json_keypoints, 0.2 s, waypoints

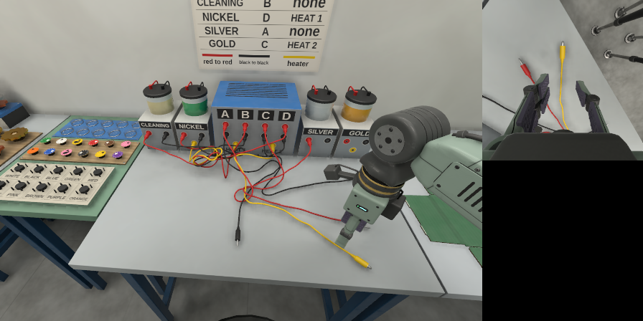R 507 -204 879, 1 0 -100, -79 61 0, 48. Base. Camera 240 5 1300, 75 5 -66, 6 -100 0
{"arm": {"points": [505.9, -204.6, 999.1, 533.6, -224.9, 879.2, 479.9, -183.1, 879.0]}, "base": [0.0, 0.0, 0.000]}

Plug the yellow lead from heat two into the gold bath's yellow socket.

{"arm": {"points": [504.4, -207.3, 993.1, 531.8, -228.0, 873.2, 478.1, -186.1, 873.0]}, "base": [-0.1, 0.0, 0.000]}
